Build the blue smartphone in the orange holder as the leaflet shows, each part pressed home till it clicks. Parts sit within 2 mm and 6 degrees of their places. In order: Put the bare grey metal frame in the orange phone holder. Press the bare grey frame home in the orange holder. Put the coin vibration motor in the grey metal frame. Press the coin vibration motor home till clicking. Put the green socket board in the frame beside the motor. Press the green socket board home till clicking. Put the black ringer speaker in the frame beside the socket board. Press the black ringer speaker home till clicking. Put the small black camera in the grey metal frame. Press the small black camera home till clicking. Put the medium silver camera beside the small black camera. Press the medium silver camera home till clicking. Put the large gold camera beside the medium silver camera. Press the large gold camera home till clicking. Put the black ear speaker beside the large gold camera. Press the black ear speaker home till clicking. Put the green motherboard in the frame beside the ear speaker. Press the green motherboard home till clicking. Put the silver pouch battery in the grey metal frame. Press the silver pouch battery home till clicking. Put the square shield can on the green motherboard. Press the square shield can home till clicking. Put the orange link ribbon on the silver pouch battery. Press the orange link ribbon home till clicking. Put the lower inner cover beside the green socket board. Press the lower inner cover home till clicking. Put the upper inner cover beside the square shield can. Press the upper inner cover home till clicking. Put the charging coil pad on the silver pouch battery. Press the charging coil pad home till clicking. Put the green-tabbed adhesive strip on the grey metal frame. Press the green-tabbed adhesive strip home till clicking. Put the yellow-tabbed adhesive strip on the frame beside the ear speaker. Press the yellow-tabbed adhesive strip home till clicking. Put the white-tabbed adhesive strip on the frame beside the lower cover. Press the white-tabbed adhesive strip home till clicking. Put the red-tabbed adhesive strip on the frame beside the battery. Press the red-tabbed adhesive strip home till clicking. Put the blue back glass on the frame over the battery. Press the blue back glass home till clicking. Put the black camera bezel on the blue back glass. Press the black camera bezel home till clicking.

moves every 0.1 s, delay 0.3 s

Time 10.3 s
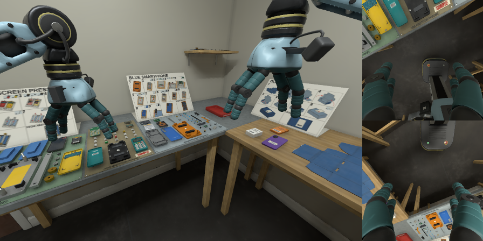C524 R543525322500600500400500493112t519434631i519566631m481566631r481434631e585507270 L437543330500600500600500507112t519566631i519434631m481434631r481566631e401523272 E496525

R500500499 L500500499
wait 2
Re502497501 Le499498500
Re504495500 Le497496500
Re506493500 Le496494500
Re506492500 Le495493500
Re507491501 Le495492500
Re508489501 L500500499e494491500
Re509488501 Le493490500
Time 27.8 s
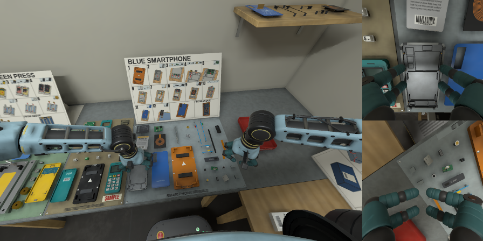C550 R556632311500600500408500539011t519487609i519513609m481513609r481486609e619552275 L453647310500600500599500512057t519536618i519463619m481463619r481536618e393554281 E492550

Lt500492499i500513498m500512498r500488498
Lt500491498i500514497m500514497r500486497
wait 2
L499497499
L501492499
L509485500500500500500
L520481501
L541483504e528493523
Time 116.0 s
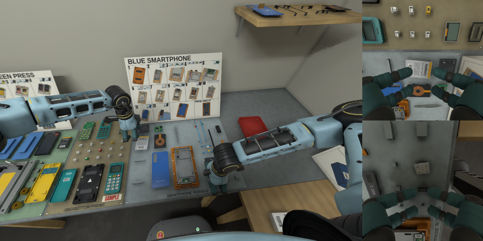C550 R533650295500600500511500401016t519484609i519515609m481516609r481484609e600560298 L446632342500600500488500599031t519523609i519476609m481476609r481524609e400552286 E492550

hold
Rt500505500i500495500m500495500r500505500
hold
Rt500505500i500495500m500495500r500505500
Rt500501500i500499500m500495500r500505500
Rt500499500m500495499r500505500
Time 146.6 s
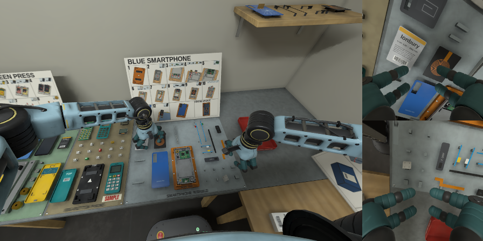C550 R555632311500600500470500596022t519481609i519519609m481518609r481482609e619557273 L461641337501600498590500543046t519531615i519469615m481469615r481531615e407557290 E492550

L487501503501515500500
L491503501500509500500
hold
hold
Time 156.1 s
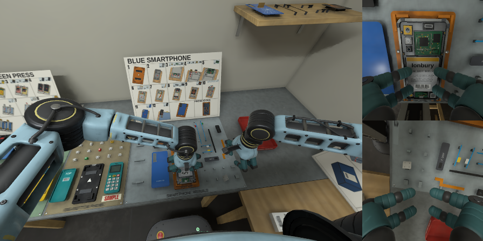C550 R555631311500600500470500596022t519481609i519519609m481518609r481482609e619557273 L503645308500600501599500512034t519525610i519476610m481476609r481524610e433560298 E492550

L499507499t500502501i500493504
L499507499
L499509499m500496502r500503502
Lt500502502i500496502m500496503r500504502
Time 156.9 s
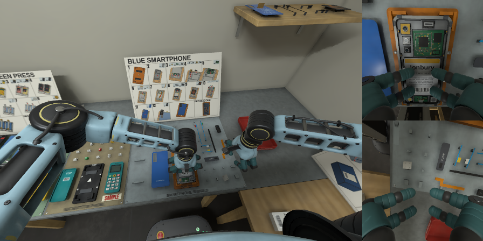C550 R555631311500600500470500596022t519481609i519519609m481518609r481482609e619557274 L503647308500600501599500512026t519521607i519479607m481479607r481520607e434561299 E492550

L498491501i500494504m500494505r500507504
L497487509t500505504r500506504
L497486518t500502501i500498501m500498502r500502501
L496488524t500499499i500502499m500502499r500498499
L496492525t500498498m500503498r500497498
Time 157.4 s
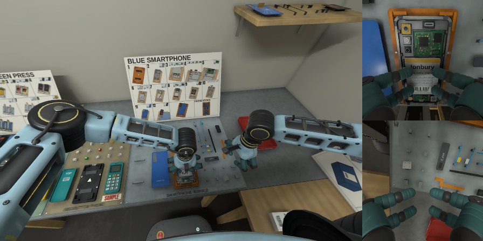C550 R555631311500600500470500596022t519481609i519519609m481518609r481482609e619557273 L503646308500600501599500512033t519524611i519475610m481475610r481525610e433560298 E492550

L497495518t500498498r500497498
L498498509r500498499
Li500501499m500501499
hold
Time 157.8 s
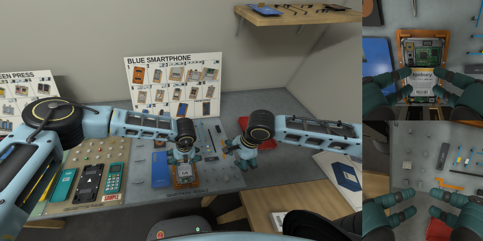C550 R555631311500600500470500596022t519481609i519519609m481518609r481482609e619557273 L501642316500600500599500512032t519524610i519476610m481476610r481525610e433559298 E492550

hold
R498501497500500497500e497498507 L493498502t500510507i500490507m500490507r500510507
R496502495501500494500 L484497506t500512509i500488509m500488509r500512509
R492504491501500489500 L470494512
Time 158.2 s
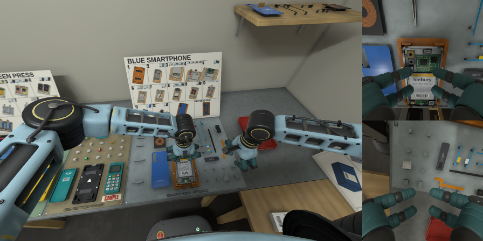C550 R555631311500600500470500596022t519481609i519519609m481518609r481482609e619557273 L501642317500600500599500512031t519523609i519477609m481477609r481523609e433559298 E492550

R489506488502501485500 L456492518
R487508485502501481500 L445490523
R486509483502502479500 L439489525m500499500
R486510482503502478500 L436489526
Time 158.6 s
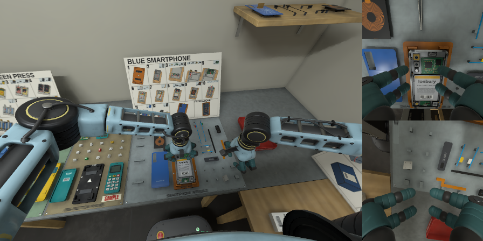C550 R554633309508600501471502596022t519481609i519519609m481518609r481482609e615558280 L495641320500600501599500512052t519535618i519466617m481466617r481534617e426557297 E492550

R486510482503502478500 L436488527
R486510483503502479500e451517538 L436488527
R487509484503502481500e450511534 L437488526
R489508487502501484500e455507527 L443489524
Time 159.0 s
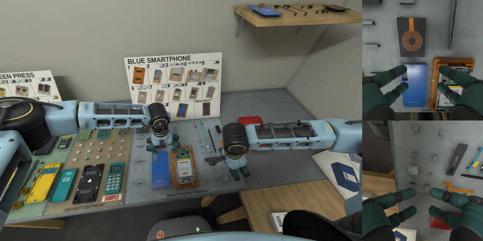C550 R550636304532595503474506596022t519481609i519519609m481518609r481482609e603564294 L475638329500600501599500512054t519535618i519465618m481465618r481535618e411554292 E492550

R493507490501501488500e465503519 L450490520
R496506493501501492500e476502512 L463493514
R498505495e484499507 L475495509
R499504497 L488497505
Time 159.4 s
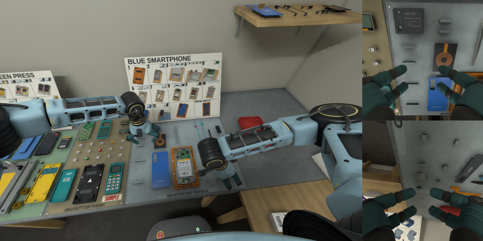C550 R547639299553585505477509597022t519481609i519519609m481518609r481482609e588567304 L454634338501600500599499512054t519535618i519465618m481465618r481535618e402553287 E492550

L495498502
R500501499500500500500
hold
hold
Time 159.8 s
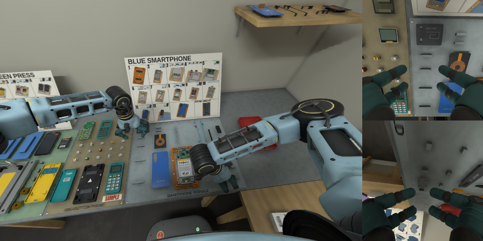C550 R546641298557582505479509597022t519481609i519519609m481518609r481482609e584567306 L446633342500600500599500512054t519535618i519465618m481465618r481535618e400553286 E492550

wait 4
L501499499
R501500499
hold
hold
L501500499
hold
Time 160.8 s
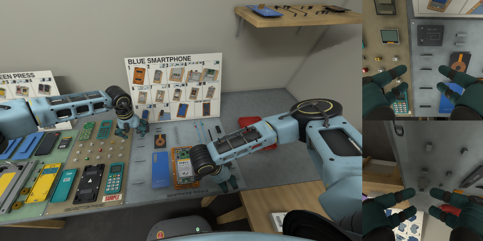C550 R546642298557582505479509597022t519481609i519519609m481518609r481482609e584567306 L446633342500600500599500512054t519535618i519465618m481465618r481535618e400553286 E492550

hold
R503503500
R506507500501499499500 L500499499
R509512500
R510513500501499499500
R509511500
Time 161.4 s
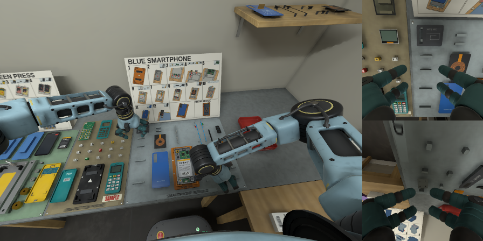C550 R547643298557582505478509597022t519481609i519519609m481518609r481482609e585567306 L446633342500600500599500512054t519535618i519465618m481465618r481535618e400553286 E492550

R507509500
R505506499
R504504499
R502502499
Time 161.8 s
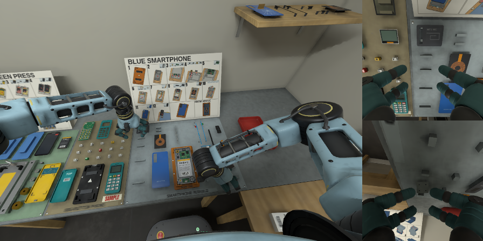C550 R550646298558581506478509597022t519481609i519519609m481518609r481482609e586569305 L446633342500600500599500512054t519535618i519465618m481465618r481535618e400553286 E492550

hold
hold
hold
Rt500505500i500495500m500495500r500505500
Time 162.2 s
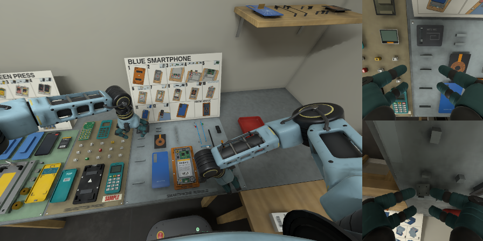C550 R551648298558581506478509597022t519481609i519519609m481518609r481482609e587569305 L446633342500600500599500512054t519535618i519465618m481465618r481535618e400553286 E492550

hold
Rt500505500r500505500
Rt500505500i500495500m500495500r500505500
Rt500501500i500495500m500495500r500505500
Rt500499500i500500501r500505500
Ri500500499m500495500r500505500
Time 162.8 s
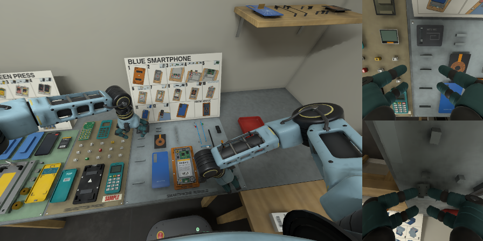C550 R551648298558581506478509597013t519486609i519515609m481514609r481486609e587569305 L446633342500600500599500512054t519535618i519465618m481465618r481535618e400553286 E492550

Rm500495500r500505500
R501500499r500505500
Rt500501499i500498499m500500499r500501499
Rt500503498i500495498m500498497r500503497
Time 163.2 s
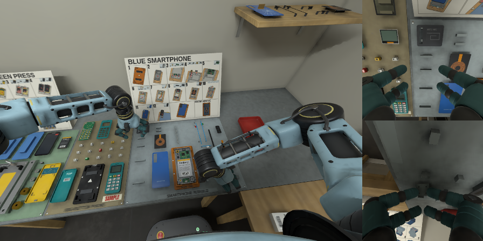C550 R551648298558581506478509597012t519486609i519514609m481508609r481492609e587569305 L446633342500600500599500512054t519535618i519465618m481465618r481535618e400553286 E492550

hold
Rm500497498
Rt500503499
hold
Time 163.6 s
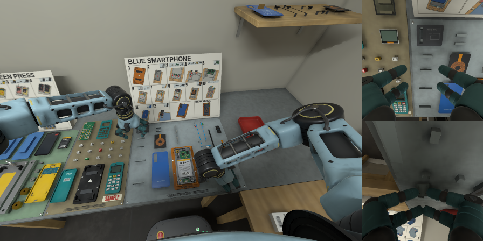C550 R551648298558581506478509597012t519486609i519514609m481507608r481494608e587569305 L446633342500600500599500512054t519535618i519465618m481465618r481535618e400553286 E492550

hold
R501496499
R500492500500499500500
R496487502500496502500
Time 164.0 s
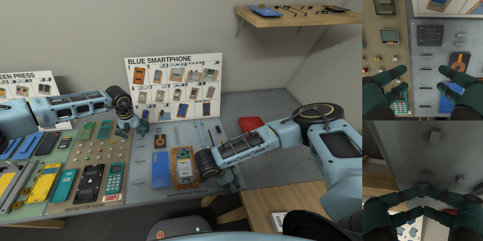C550 R551648298558581506478509597011t519487609i519514609m481507608r481494608e587569305 L446633342500600500599500512054t519535618i519465618m481465618r481535618e400553286 E492550

R491484504499492503500
R483486509498485506500
R476491513497479509500
R470496516496474511500e495488505
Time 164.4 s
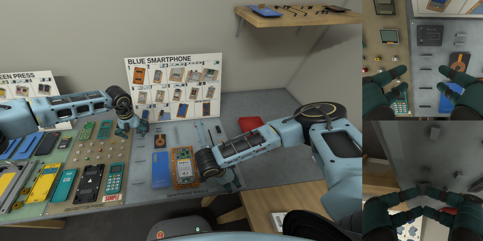C550 R550645299557582508475508596011t519487609i519514609m481507608r481494608e587567305 L446633342500600500599500512054t519535618i519465618m481465618r481535618e400553286 E492550

R468498518495473512500e495489504
R467499519494472512500e498489503
R468499519493472512500e500491501
R468499519492472511500e500489502
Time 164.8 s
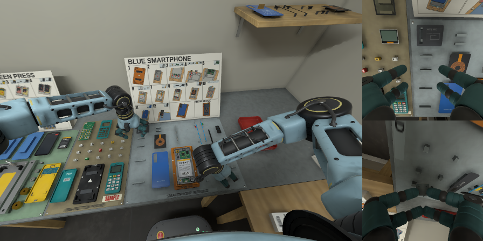C550 R542642303545588517451508587011t519487609i519514609m481507608r481494608e586563306 L446633342500600500599500512054t519535618i519465618m481465618r481535618e400553286 E492550

R468499519492472511500
R468499520491472510500
R468499520490472509500
R467499520489473508500
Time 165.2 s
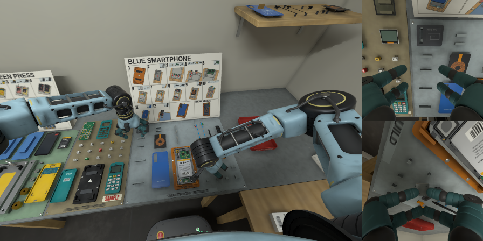C550 R532642310529593521427507569011t519487609i519514609m481507608r481494608e585561307 L446632342500600500599500512054t519535618i519465618m481465618r481535618e400553286 E492550

R467499520489473508500
R467499520488473507500
R468500520488473506500
R469500519488474505500
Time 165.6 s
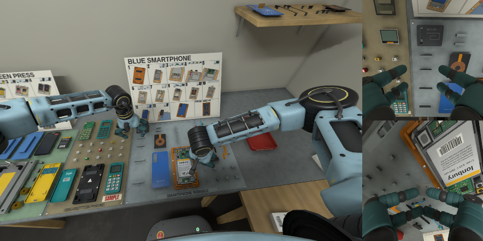C550 R518642317511598515407505537011t519487609i519514609m481507608r481494608e582558308 L446632342500600501599500512054t519535618i519465618m481465618r481535618e400552286 E492550

R471501517489476504500
R476503513491481502500
R483505509494486502500
R490508505497492501500
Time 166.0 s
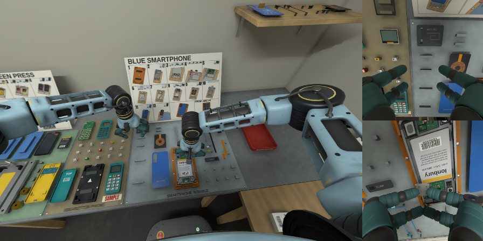C550 R507642324502600502400502505011t519487609i519514609m481507608r481494608e575560311 L446632342500600501599500512054t519535618i519465618m481465618r481535618e400552286 E492550

R496509502
R500507500
hold
hold
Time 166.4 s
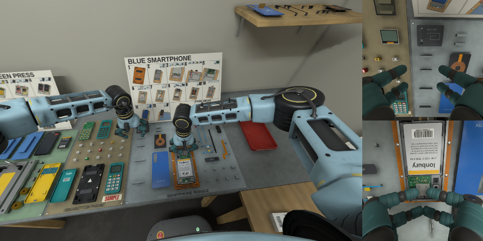C550 R501644327501600495401500489011t519487609i519514609m481507608r481494608e570562311 L446632342500600501599500512054t519535618i519465618m481465618r481535618e400552286 E492550

hold
hold
hold
R500499499
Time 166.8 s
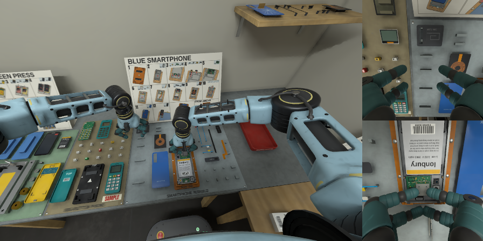C550 R501646328500600495401500489011t519487609i519514610m481507608r481494608e570563311 L446632342500600500599500512054t519535618i519465618m481465618r481535618e400552286 E492550

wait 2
R500501500
R500503500500499499500
R500504500e495499501
R500503499
R501502499
hold
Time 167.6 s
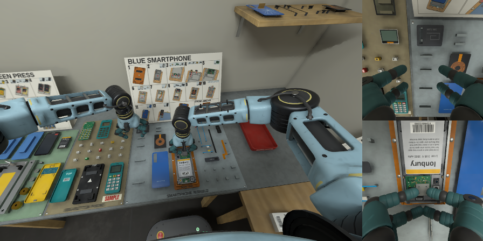C550 R501647328501600495401501488011t519487609i519514610m481507608r481494608e569563311 L446632342500600500599500512054t519535618i519465618m481465618r481535618e400552286 E492550

hold
hold
R500500499
hold
hold
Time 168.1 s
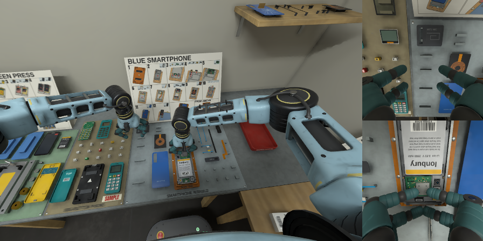C550 R501647328501600495401501488011t519487609i519514610m481507608r481494608e569563312 L446632342500600500599500512054t519535618i519465618m481465618r481535618e400552286 E492550

Rt500501499i500497498m500499499r500501499
Rt500501500i500500501m500499500r500499500
Rt500498500i500502500m500502500r500498500
Rt500495500i500505500m500505500r500496500
Ri500505500r500496500
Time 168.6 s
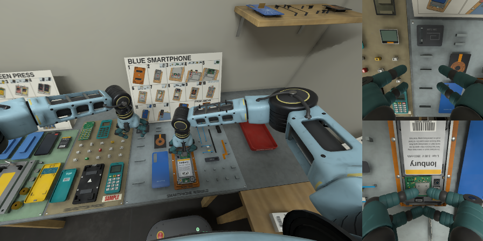C550 R501647328501600495401501488012t519486609i519514610m481507608r481494608e569563312 L446632342500600500599500512054t519535618i519465618m481465618r481535618e400552286 E492550

Rt500498500i500502500m500507500r500492500
hold
Rt500501500
hold
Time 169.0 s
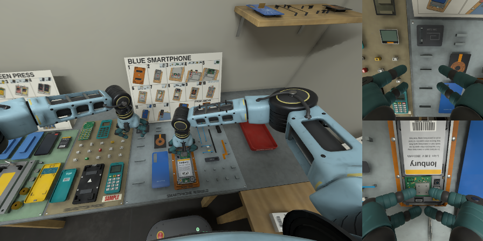C550 R501647328501600495401501488019t519482609i519517609m481511608r481490608e569563312 L446632342500600500599500512054t519535618i519465618m481465618r481535618e400552286 E492550

R501498499
R501496499
R501493499m500501500
R500493499m500501501
Rr500499501
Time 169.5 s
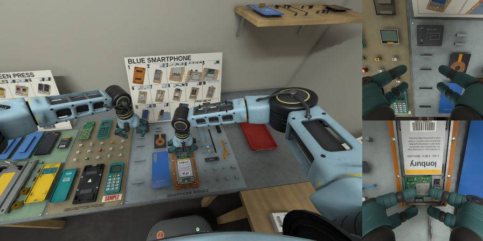C550 R501647328501600495401501488018t519483609i519517609m481515608r481484608e569563312 L446632342500600500599500512054t519535618i519465618m481465618r481535618e400552286 E492550

Ri500499500
hold
hold
R500500500502500501500t500505500i500495500m500495500r500505500
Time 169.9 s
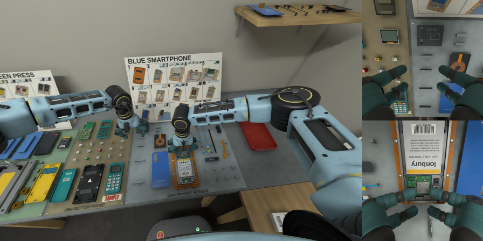C550 R501645328501600495401501488019t519483609i519517610m481516609r481484608e569562312 L446632342500600500599500512054t519535618i519465618m481465618r481535618e400552286 E492550

R500499500504500501500i500495500
R501499500507500501500t500505500i500495500m500495500r500505500
R501499499510500501500t500502498i500497498m500497498r500503498
R500500499509501501500t500504497i500493496m500494496r500506496
R500500499507501501500t500501499i500498499m500498499r500502499
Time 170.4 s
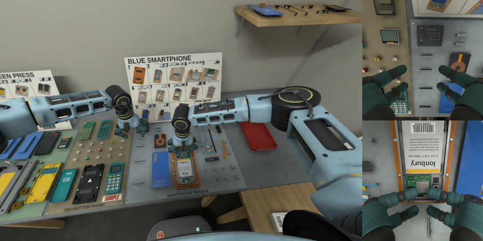C550 R501645328501600498401500488010t519487609i519513609m481513609r481487609e570561312 L446632342500600500599500512054t519535618i519465618m481465618r481535618e400552286 E492550

R500502499504500501500t500503499i500496498m500496498r500504498
R501503499t500499502i500502502m500502502r500498502
R501506499m500502502
R501507499
